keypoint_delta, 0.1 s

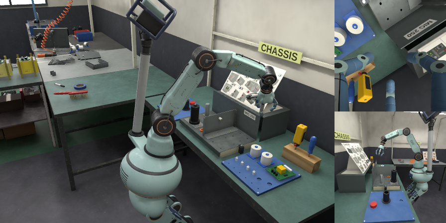R 550 690 1391, 17 93 33, 49 -37 79, 66, tips 0 -41 147, 35 21 147, -35 21 146. Base. Camera 961, 0 45 89, 100 0 0

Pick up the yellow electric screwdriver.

R533506465506502501525494495t500500500i500500499m500500500 B500500500
